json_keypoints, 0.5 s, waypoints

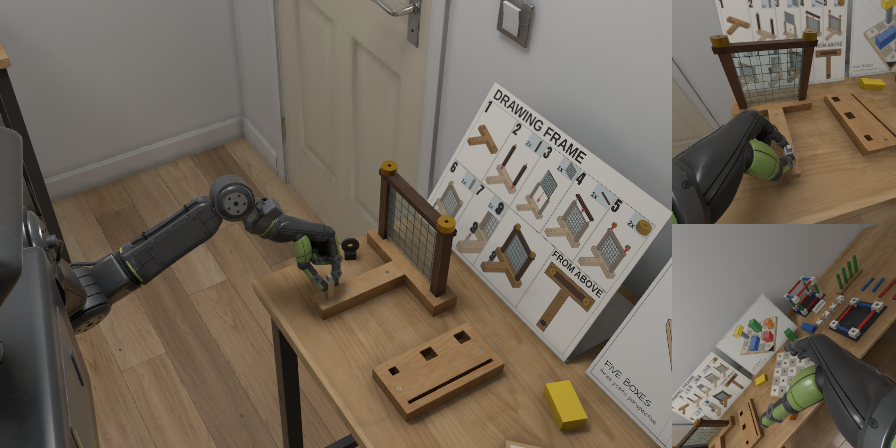R 469 -267 349, 46 81 -37, 78 -57 -27, 96, tips 15 -12 123, 21 106 124, 4 106 125, -13 107 122, -28 104 102. L 485 350 67, 15 -56 -82, -96 -27 2, 1, tips 16 -35 124, 17 -57 125, 6 -45 62, -10 -43 56, -22 -42 51. Base. Camera 199 -535 1052, 24 70 -68, 94 -33 -1
{"right": {"points": [413.9, -363.9, 393.0, 424.1, -234.2, 364.4, 514.6, -299.9, 333.6], "thumb": [14.9, -12.0, 123.1], "index": [21.1, 105.6, 124.2], "middle": [3.9, 106.3, 125.3], "ring": [-12.5, 106.7, 121.6], "little": [-28.1, 104.4, 102.2]}, "left": {"points": [467.6, 417.0, 164.9, 475.2, 347.3, 67.0, 494.9, 352.9, 66.6], "thumb": [16.4, -35.2, 123.9], "index": [17.0, -56.6, 125.5], "middle": [6.4, -44.8, 62.4], "ring": [-9.7, -43.1, 55.9], "little": [-21.7, -42.0, 50.6]}, "base": [0.0, 0.0, 0.000]}

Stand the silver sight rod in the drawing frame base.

{"right": {"points": [413.8, -363.9, 393.2, 424.0, -234.2, 364.4, 514.5, -300.0, 333.8]}, "left": {"points": [467.7, 417.1, 155.8, 475.6, 347.6, 57.8, 494.8, 353.1, 57.5], "thumb": [19.5, -51.1, 118.0], "index": [19.1, -40.2, 119.0], "middle": [6.4, -44.8, 63.2], "ring": [-9.9, -43.3, 55.8], "little": [-21.4, -42.1, 50.5]}}
